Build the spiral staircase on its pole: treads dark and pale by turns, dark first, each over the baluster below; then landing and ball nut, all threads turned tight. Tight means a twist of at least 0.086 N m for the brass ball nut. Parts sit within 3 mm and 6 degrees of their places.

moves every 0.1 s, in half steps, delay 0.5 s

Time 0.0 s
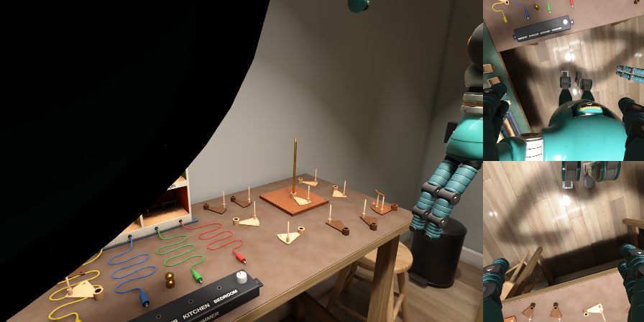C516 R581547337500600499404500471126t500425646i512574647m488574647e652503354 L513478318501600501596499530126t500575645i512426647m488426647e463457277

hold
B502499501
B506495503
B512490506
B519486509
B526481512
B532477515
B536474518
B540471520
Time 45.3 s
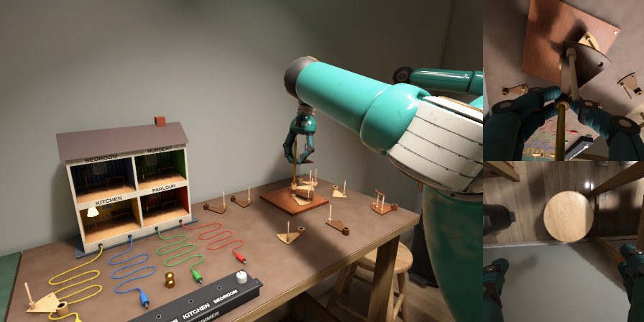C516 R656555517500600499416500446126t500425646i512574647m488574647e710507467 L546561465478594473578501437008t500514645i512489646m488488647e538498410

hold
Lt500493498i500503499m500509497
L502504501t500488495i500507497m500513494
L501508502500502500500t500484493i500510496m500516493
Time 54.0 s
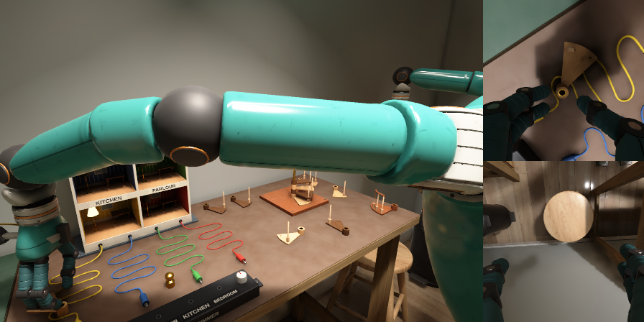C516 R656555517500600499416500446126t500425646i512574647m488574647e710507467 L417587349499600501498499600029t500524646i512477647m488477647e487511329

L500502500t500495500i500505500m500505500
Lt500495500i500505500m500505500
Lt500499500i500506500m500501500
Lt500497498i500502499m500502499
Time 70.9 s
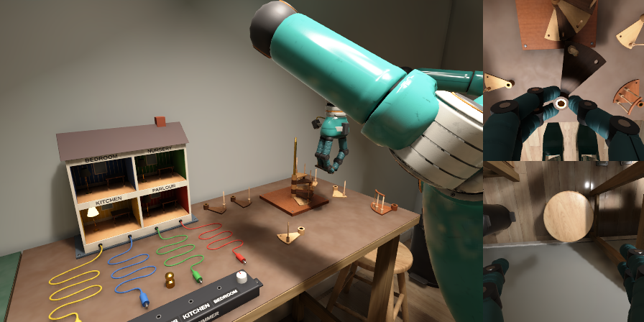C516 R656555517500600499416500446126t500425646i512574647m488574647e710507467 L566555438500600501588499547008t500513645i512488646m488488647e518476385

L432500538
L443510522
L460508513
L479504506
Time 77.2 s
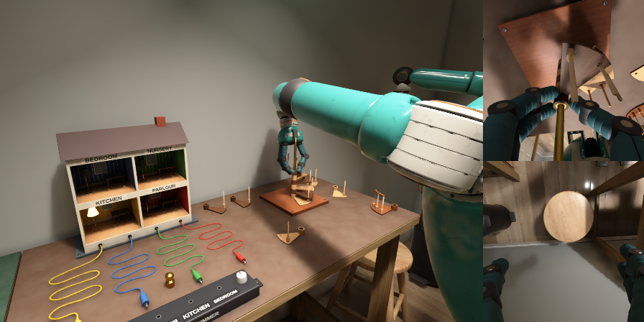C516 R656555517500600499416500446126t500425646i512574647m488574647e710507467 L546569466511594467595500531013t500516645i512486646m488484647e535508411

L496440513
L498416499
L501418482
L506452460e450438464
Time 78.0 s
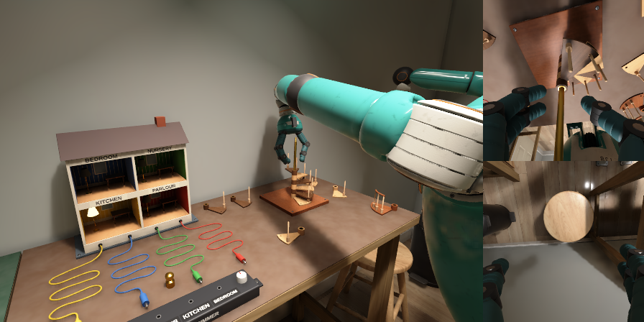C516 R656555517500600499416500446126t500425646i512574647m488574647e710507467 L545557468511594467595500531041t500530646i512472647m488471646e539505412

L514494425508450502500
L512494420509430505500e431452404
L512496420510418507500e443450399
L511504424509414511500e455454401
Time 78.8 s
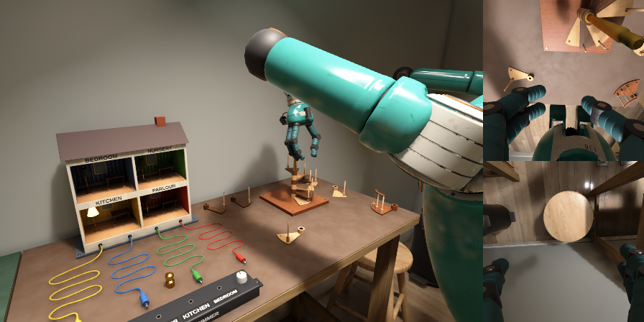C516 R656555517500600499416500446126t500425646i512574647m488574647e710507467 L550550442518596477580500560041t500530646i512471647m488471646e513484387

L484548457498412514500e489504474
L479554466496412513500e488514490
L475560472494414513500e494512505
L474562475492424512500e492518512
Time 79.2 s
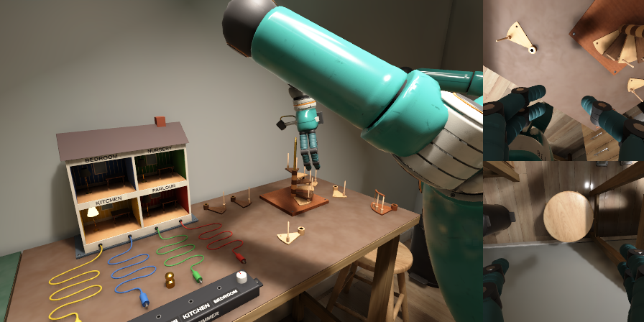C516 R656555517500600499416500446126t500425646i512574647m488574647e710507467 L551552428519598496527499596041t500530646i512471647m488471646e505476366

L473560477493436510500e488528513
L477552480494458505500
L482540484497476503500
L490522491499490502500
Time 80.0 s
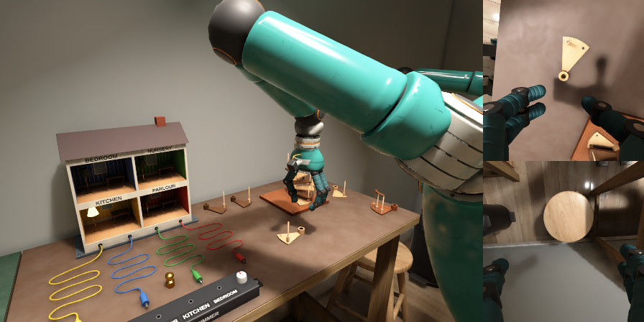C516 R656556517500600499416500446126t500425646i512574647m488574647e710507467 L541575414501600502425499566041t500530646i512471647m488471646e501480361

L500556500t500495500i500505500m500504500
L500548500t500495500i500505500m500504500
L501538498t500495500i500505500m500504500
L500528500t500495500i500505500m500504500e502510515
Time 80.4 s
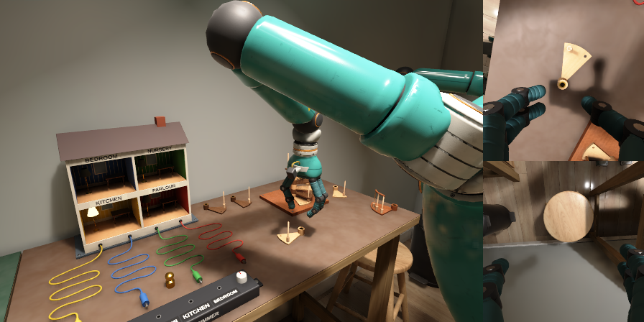C516 R656555517500600499416500446126t500425646i512574647m488574647e710507467 L540578412500600501422499563041t500530646i512471647m488471646e500481361

L500518500t500495500i500505500m500504500e503504511
L500510500t500495500i500505500m500504500
L500504500t500495500i500505500m500504500
Lt500495500i500505500m500504500
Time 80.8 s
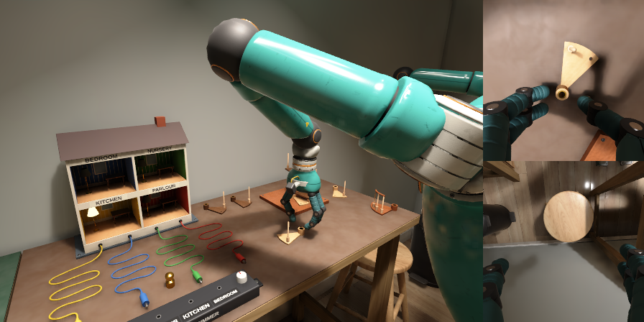C516 R656555517500600499416500446126t500425646i512574647m488574647e710507467 L540589413500600501422499563031t500524646i512476647m488475646e499487367

Lt500495500i500505500m500504500
Lt500495500i500505500m500504500
Lt500495500i500505500m500504500
Lt500499499i500501499m500499500
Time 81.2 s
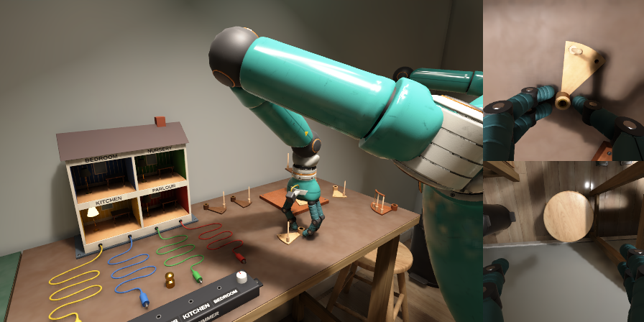C516 R656555517500600499416500446126t500425646i512574647m488574647e710507467 L540593412500600501422499563020t500518646i512482647m488480646e500489369

Lt500496498i500503498m500502499
Lt500493496i500505497m500505498
Lt500491497i500506498m500507498
Lt500492497
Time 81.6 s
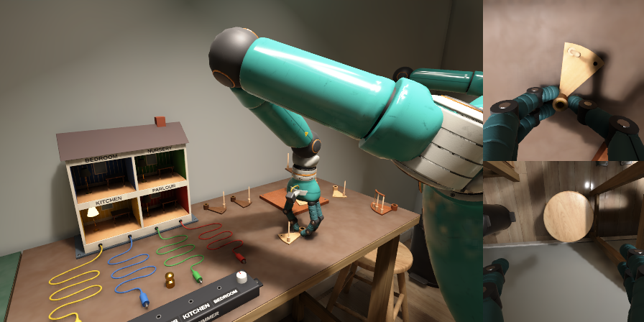C516 R656555517500600499416500446126t500425646i512574647m488574647e710507467 L540593412500600501422499563010t500513646i512487647m488484646e500489369

L500496500
L500478500i500506498
L501454504501502498500
L502430521501516498500
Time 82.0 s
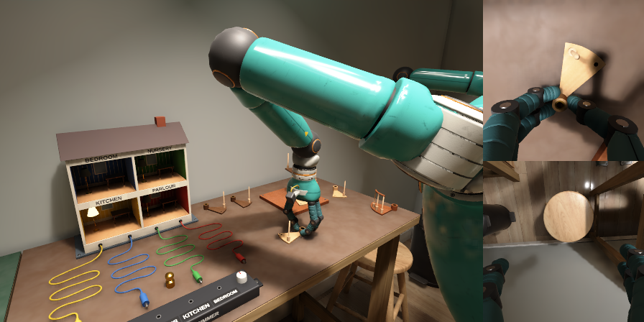C516 R656555517500600499416500446126t500425646i512574647m488574647e710507467 L540593412500600501422499563008t500512645i512488646m488484646e500489369

L502412540500532500500
L505404554498548499500e519464499
L505404558498560499500
L507402561498568499500
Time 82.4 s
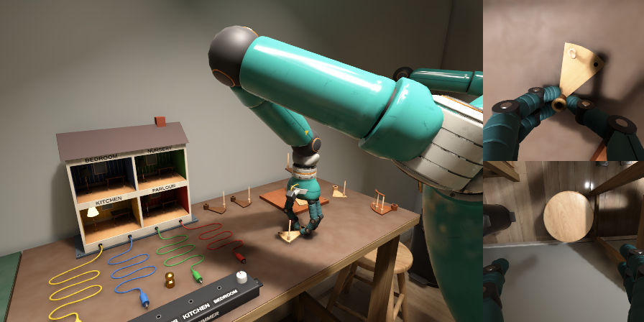C516 R656555517500600499416500446126t500425646i512574647m488574647e710507467 L540591412500600501422499563007t500511645i512489646m488484646e500488368

L507402561498574499500
L507402559500578500500
L505402558500578500500
L507404561498576499500e533484537
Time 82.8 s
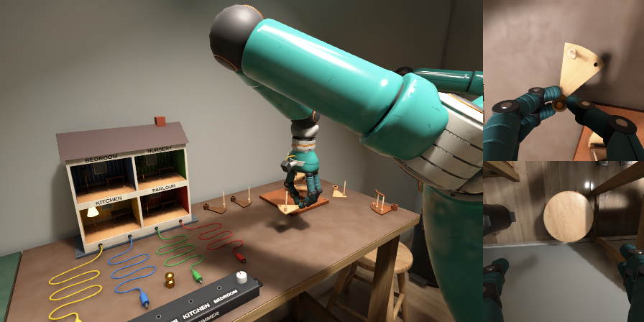C516 R656555517500600499416500446126t500425646i512574647m488574647e710507467 L541573420501600501438499578007t500511645i512489646m488484646e502481365

L507412567498574499500e540486548
L508438584499568502500
L508470597499560502500
L506500590500544500500
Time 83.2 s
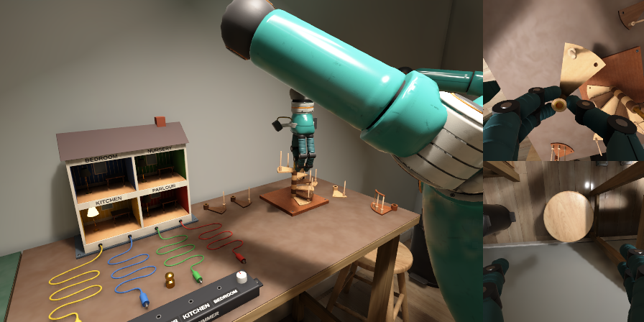C516 R656555517500600499416500446126t500425646i512574647m488574647e710507467 L542552433501600500487500599007t500511645i512489646m488484646e506477369

L505514573500528500500
L503516553502514501500
L502512536
L501506517t500494497i500505498m500507497
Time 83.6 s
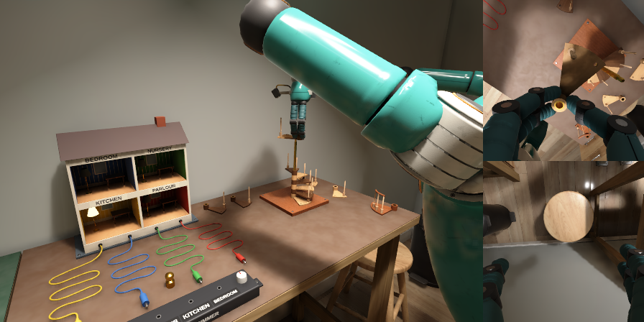C516 R656555517500600499416500446126t500425646i512574647m488574647e710507467 L544533447500600498540501591007t500511645i512489646m488484646e514475380

L501502504
hold
hold
L500506500499502502500
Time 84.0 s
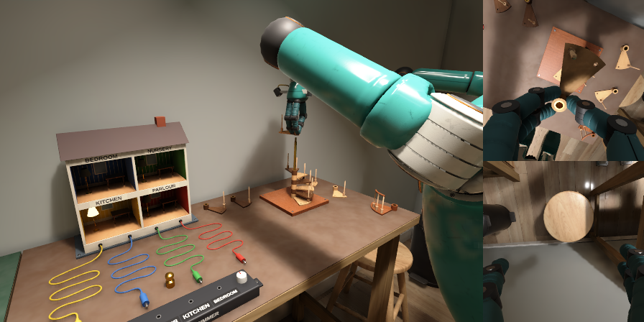C516 R656555517500600499416500446126t500425646i512574647m488574647e710507467 L545534464500600497561502579007t500511645i512489646m488484646e523481394

L500512500501502504500t500494498i500504499m500505499
L500516500501502504500t500495498i500503499
L500516500499500502500
L500518500m500505498
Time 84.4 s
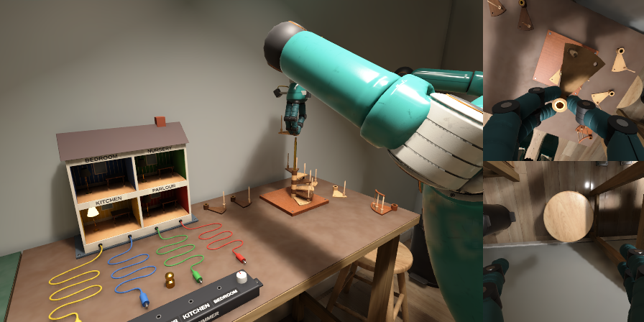C516 R656555517500600499416500446126t500425646i512574647m488574647e710507467 L546535466500600498561502579007t500511645i512489646m488485646e525482395

L500520500t500496498i500503499
L500522500
L500526500m500504498
L498526501494500492500
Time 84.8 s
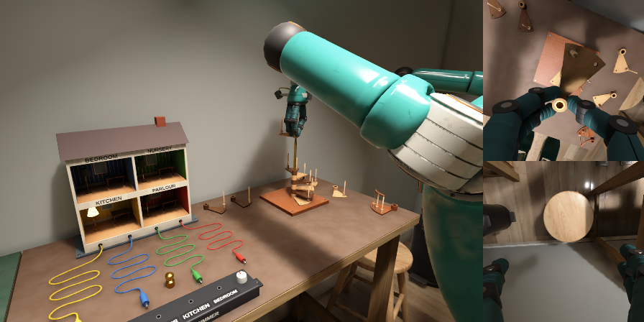C516 R656555517500600499416500446126t500425646i512574647m488574647e710507467 L546537466497600498562503579007t500512645i512489646m488485646e525482396

L497524503489500482500
L497522503488500478500t500496499i500502499m500504499
L498522501487500479500
L498524501487500479500
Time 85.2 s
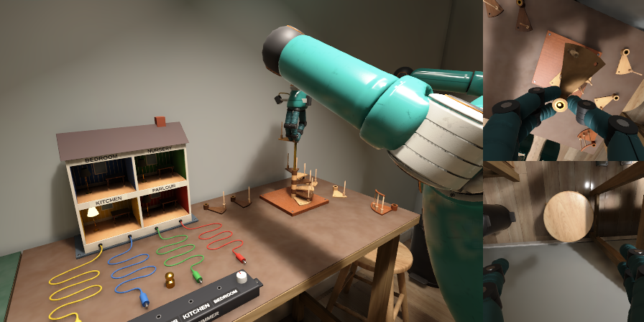C516 R656555517500600499416500446126t500425646i512574647m488574647e710507467 L546541466497600498562503579008t500512645i512489646m488485646e524484396

L497524503487500479500
L498524501487500479500
L498522501487500479500
L499514502491500487500
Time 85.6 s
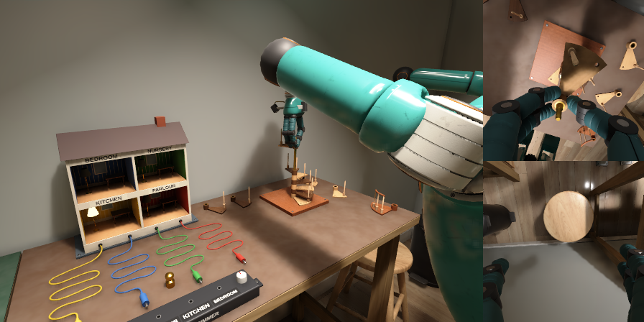C516 R656555517500600499416500446126t500425646i512574647m488574647e710507467 L545547466508599492562502579008t500512645i512489646m488484646e523490398

L502506501
hold
hold
L500504500500496500500t500492497i500505499m500508497
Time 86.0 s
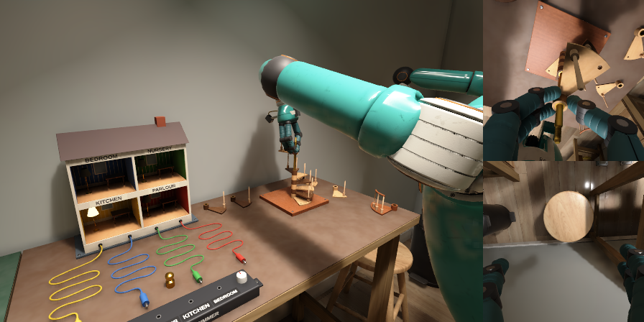C516 R656555517500600499416500446126t500425646i512574647m488574647e710507467 L545552466523596482562500578008t500512645i512489646m488484646e524498402

L500506500500492500500t500486494i500510497m500512495
L500508500t500485493i500511496m500513494
L500508500500500500500t500486493
L499508502500506500500
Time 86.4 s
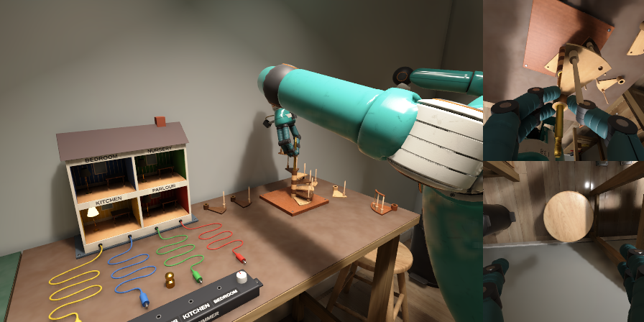C516 R656555517500600499416500446126t500425646i512574647m488574647e710507467 L545553466528594479562499578008t500512645i512488646m488484646e525501404

L499506502500510500500
L500504500500510500500m500513495
L499502502500512500500
L499502502500512500500
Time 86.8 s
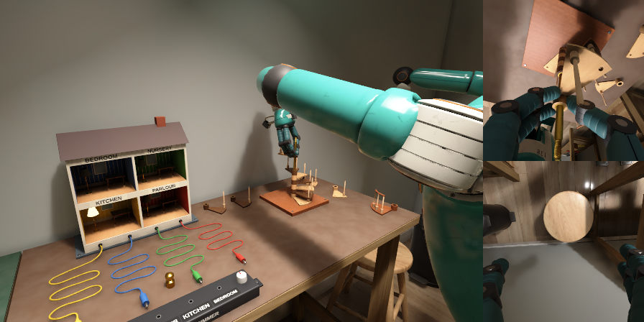C516 R656555517500600499416500446126t500425646i512574647m488574647e710507467 L545554466529594480559499581007t500511645i512489646m488485646e524501404

L499502502500510500500
L499504502500504500500
L499508502
L498506501501498498500
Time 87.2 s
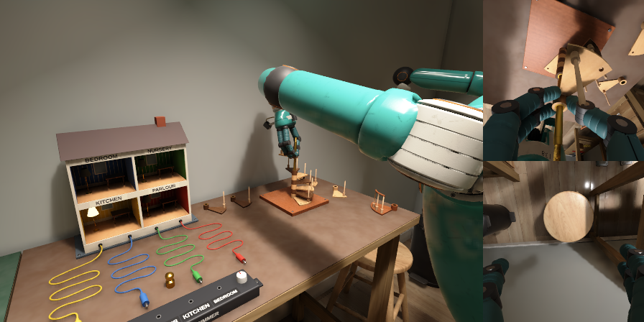C516 R656555517500600499416500446126t500425646i512574647m488574647e710507467 L545555466528594478564499577007t500511645i512489646m488485646e525502404

hold
hold
hold
hold
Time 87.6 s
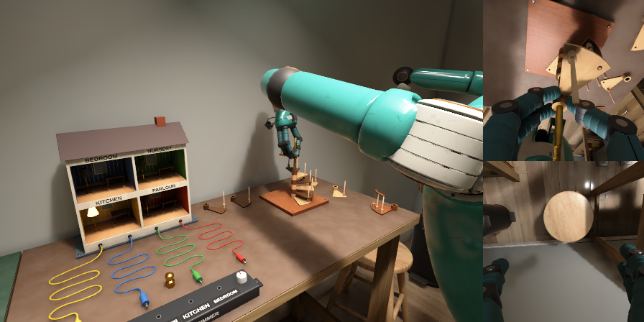C516 R656555517500600499416500446126t500425646i512574647m488574647e710507467 L545555466526594476569499573007t500511645i512489646m488484646e527503406

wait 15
L500508500500496500500
L500516500500492500500
L498526499500490500500
L498532499500490500500t500492497i500507498m500511496
L498534499500492500500e492506498
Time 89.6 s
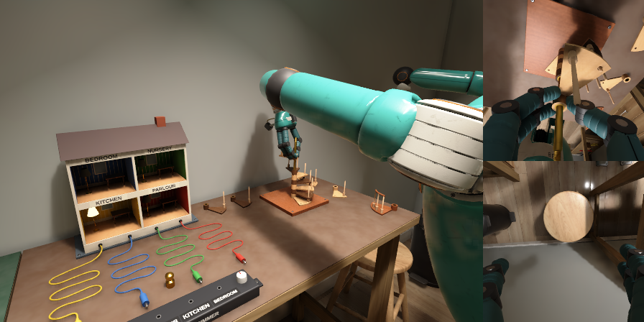C516 R656555517500600499416500446126t500425646i512574647m488574647e710507467 L545556466527593477568499573007t500511645i512489646m488484646e527503406

L500532500500492500500
L500522500m500510496
L500514500
Lt500490496m500511496
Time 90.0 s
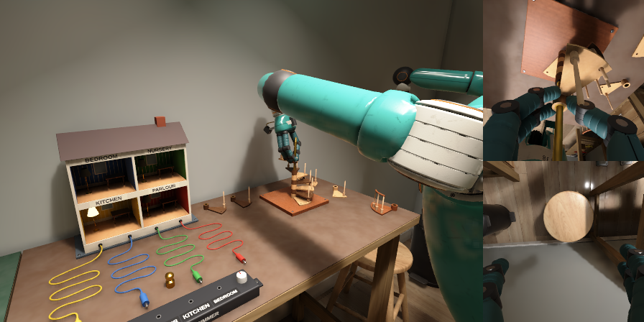C516 R656555517500600499416500446126t500425646i512574647m488574647e710507467 L545560466528594478564499577007t500511645i512489646m488485646e525504405

Lt500488495i500508497m500512495
Lt500487494i500509497m500513495
Lt500486493
Lt500490495i500507497m500510496
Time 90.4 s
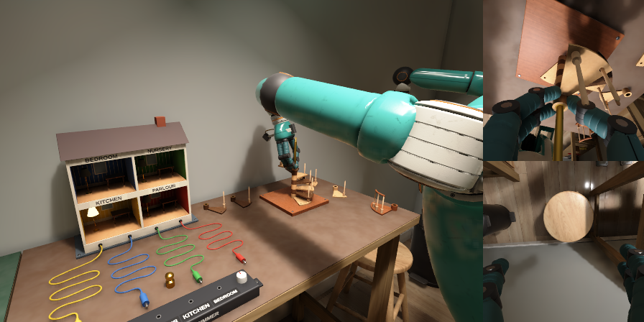C516 R656555517500600499416500446126t500425646i512574647m488574647e710507467 L545565466529594480560499580007t500511645i512489646m488485646e523505404

L500502500t500497499i500503499m500503499
L500500500t500501500i500499500m500499500
Lt500502500i500498500m500498500
L500498500t500503500i500496500m500497500
Lt500504500i500495500m500496500
Lt500510500i500490500m500491500
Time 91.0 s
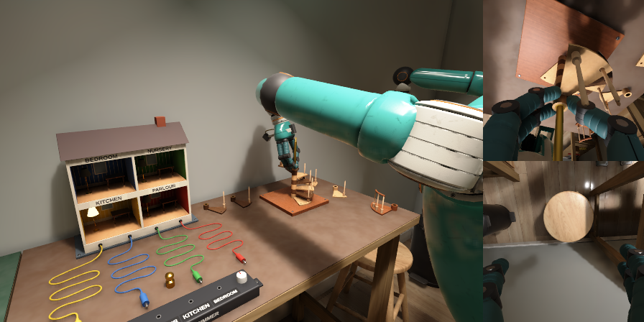C516 R656555517500600499416500446126t500425646i512574647m488574647e710507467 L545565466529594480560499580007t500511645i512489646m488485646e523506404

L500500500m500493500
Lm500497500
L499496502t500505500i500495500m500499500
L492478506t500507500i500493500m500496500
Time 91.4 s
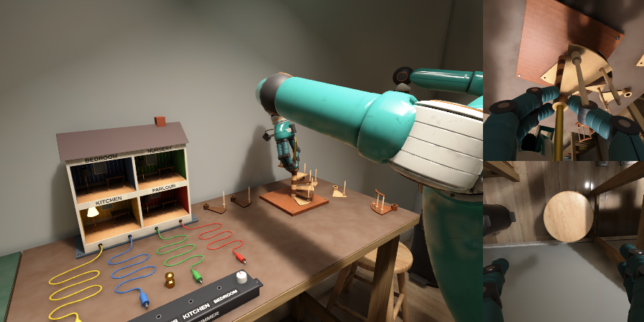C516 R656555517500600499416500446126t500425646i512574647m488574647e710507467 L545565466529594480560499580013t500514645i512487646m488482646e523505404

L485454508
L473434506500496500500
L463428499499488502500
L456456478501470502500
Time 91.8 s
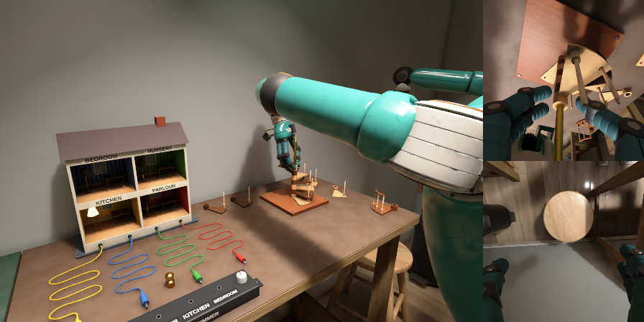C516 R656555517500600499416500446126t500425646i512574647m488574647e710507467 L545565467529594480560499580029t500523645i512478646m488475646e523505404

L458490460503450505500
L457510449503434505500
L456518451502422507500
L454522459500416508500e441476413
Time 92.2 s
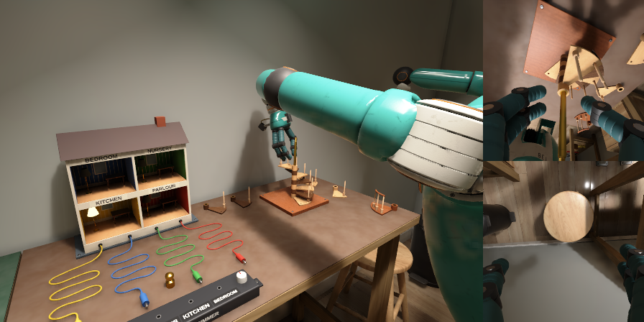C516 R656555517500600499416500446126t500425646i512574647m488574647e710507467 L540554468529594480558499581040t500530645i512472646m488472646e525503405

L455522470498416508500e461474428
L454520480498416506500e472478439
L453520488498414508500e484480457
L454522492496414507500e492482470
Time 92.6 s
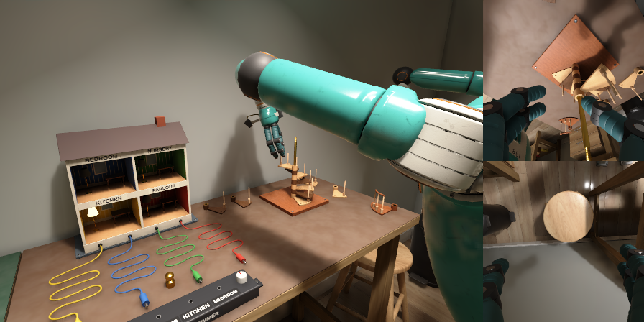C516 R656555517500600499416500446126t500425646i512574647m488574647e710507467 L531552460531595494521499598041t500530645i512471646m488471646e511496391

L455518497494416506500
L457518497492416506500
L457518497493414504500
L457518497493414504500
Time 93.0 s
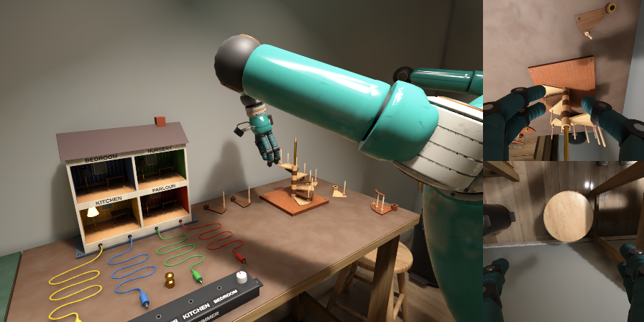C516 R656555517500600499416500446126t500425646i512574647m488574647e710507467 L520556454524596512459499591041t500530645i512471646m488471646e501491375

L457518497493414502500e514484510
L459518498491414502500
L457518497492414500500
L456518499492416498500
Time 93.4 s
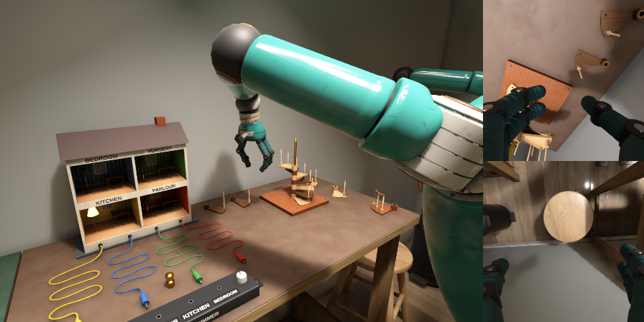C516 R656555517500600499416500446126t500425646i512574647m488574647e710507467 L510561453510598518413500549041t500530645i512471646m488471646e501487370

L452520498492416498500e503520524
L450522499493416496500
L448522499494414494500
L446522498494414494500
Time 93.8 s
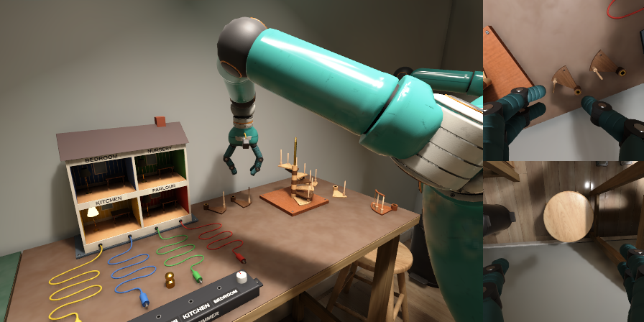C516 R656555517500600499416500446126t500425646i512574647m488574647e710507467 L501565453498599515401500487041t500530645i512471646m488471646e503485372

L442524497495416494500
L440526497497424495500
L444524498500436494500
L450522499499456496500
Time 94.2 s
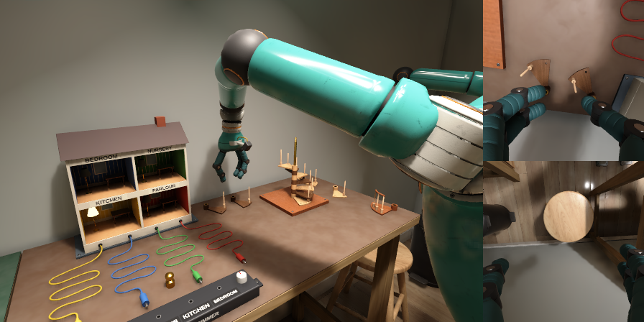C516 R656555517500600499416500446126t500425646i512574647m488574647e710507467 L490569453495600507428501430041t500530645i512471646m488471646e504488377

L458518500499476498500
L475510499500490500500
L490504499
hold
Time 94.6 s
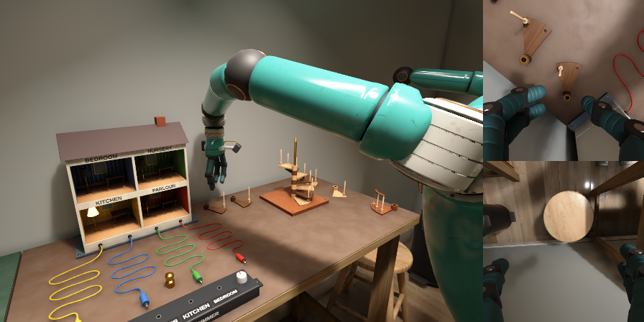C516 R656555517500600499416500446126t500425646i512574647m488574647e710507467 L478574452498600502480501402041t500530645i512471646m488471646e505495383

L500500500500500500500
hold
Lt500499500m500501500
L500518500t500495500i500504500m500504500
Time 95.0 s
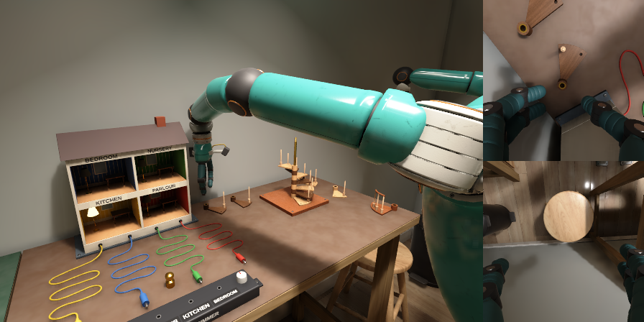C516 R656555517500600499416500446126t500425646i512574647m488574647e710507467 L470577452500600501497501400041t500530645i512471646m488471646e505503387

L502542501
L502554501502500501500t500495500m500504500
L500550500t500495500i500504500m500504500
L499540498t500495500m500504500
L500532500t500495500i500504500m500504500
L500522500t500495500m500504500
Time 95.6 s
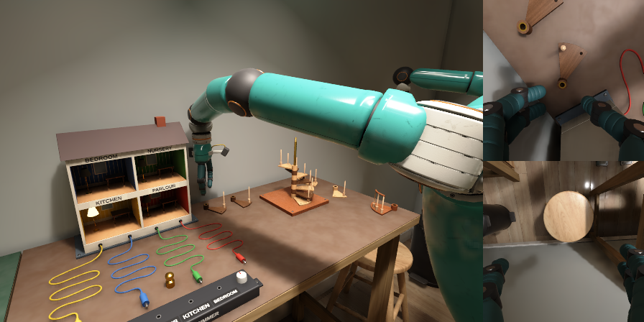C516 R656555517500600499416500446126t500425646i512574647m488574647e710507467 L470579452500600501497501400039t500529645i512472646m488472646e505504387

L500514500t500495500i500503500m500504500
L500506500t500496500i500503500m500504500
Lt500496500i500503500m500504500
Lt500496500i500503500m500504500
